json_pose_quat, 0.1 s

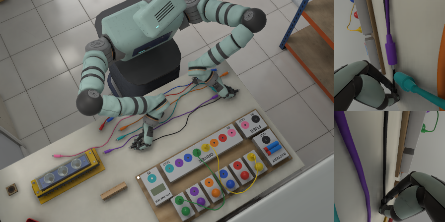R 517 -275 849, -15 -77 -62, 97 -24 6, 0, tips 11 29 104, 13 47 105, 6 37 58. L 512 206 849, 16 77 -61, -99 15 -6, 0, tips 11 -31 104, 13 -49 106, 6 -36 60. Base. Camera 944 -352 2180, -34 18 -92, 50 87 -1
{"right": {"position": [0.517, -0.275, 0.849], "rotation": [0.292, 0.716, 0.544, -0.326], "gripper": 0.000, "thumb": [0.011, 0.029, 0.104], "index": [0.013, 0.047, 0.105], "middle": [0.006, 0.037, 0.058]}, "left": {"position": [0.512, 0.206, 0.849], "rotation": [0.351, -0.595, 0.673, 0.263], "gripper": 0.000, "thumb": [0.011, -0.031, 0.104], "index": [0.013, -0.049, 0.106], "middle": [0.006, -0.036, 0.060]}, "base": [0.000, 0.000, 0.000]}

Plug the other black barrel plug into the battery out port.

{"right": {"thumb": [0.015, 0.044, 0.099], "index": [0.016, 0.032, 0.099], "middle": [0.006, 0.037, 0.055]}, "left": {"position": [0.511, 0.206, 0.848], "rotation": [0.350, -0.595, 0.674, 0.264], "thumb": [0.015, -0.051, 0.095], "index": [0.018, -0.026, 0.095], "middle": [0.006, -0.036, 0.057]}}
